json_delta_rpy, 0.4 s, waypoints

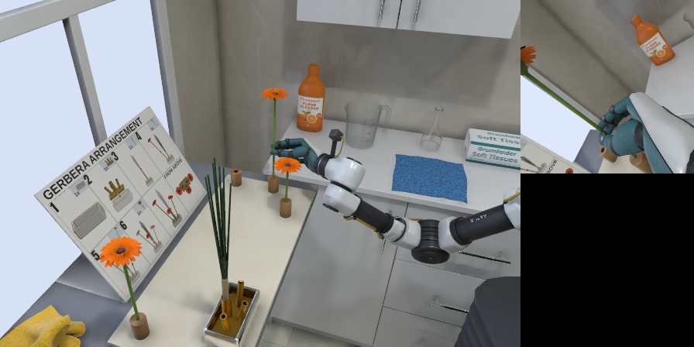R 636 -468 149, 99 -10 -13, -11 -99 -2, 1, tips 15 39 124, 23 55 125, 7 55 125, -10 40 64, -21 39 57. Base. Camera 623 532 759, 5 -82 -57, -100 -5 0

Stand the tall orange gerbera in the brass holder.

{"arm": {"position": {"x": 0.0, "y": -0.1, "z": 4.0}, "rotation": {"roll": 0.1, "pitch": -0.4, "yaw": 0.5}, "grip": 0.00, "thumb": {"thumb_x": 1.0, "thumb_y": 10.8, "thumb_z": -3.7}, "index": {"index_x": -0.7, "index_y": -6.1, "index_z": -2.0}, "middle": {"middle_x": -1.2, "middle_y": -6.2, "middle_z": -2.6}, "ring": {"ring_x": 0.1, "ring_y": -0.1, "ring_z": -4.6}, "little": {"little_x": 0.5, "little_y": 0.0, "little_z": -3.4}}}
